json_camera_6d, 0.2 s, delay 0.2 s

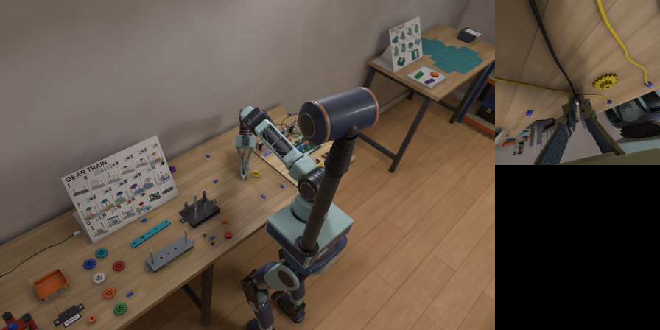R -18 37 1879, -5 100 -3, 99 5 9, 8. Base. Camera 1384, 9 -70 -71
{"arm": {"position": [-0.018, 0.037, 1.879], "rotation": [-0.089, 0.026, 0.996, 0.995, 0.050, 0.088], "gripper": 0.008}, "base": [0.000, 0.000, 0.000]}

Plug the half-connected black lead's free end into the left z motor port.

{"arm": {"position": [0.003, -0.015, 1.854], "rotation": [-0.019, -0.121, 0.992, 0.994, 0.103, 0.032], "gripper": 0.000}, "base": [0.000, 0.000, 0.000]}
